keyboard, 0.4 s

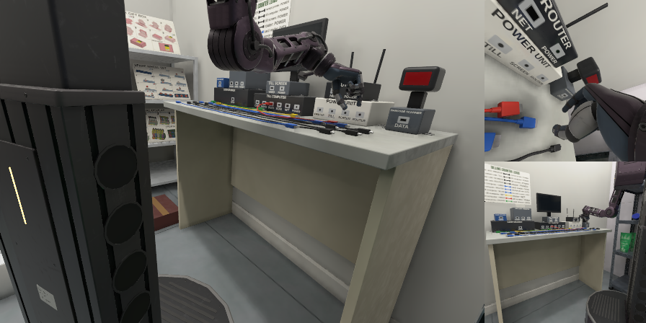R 303 22 630, 27 90 -34, 96 -26 9, 15, tips 13 20 104, 12 59 105, 6 36 62, -8 34 56, -18 32 50. Base. Camera 939, 2 31 95, 100 -6 0

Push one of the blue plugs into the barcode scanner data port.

> a9 f12 w11 k10 q12 j3 x1
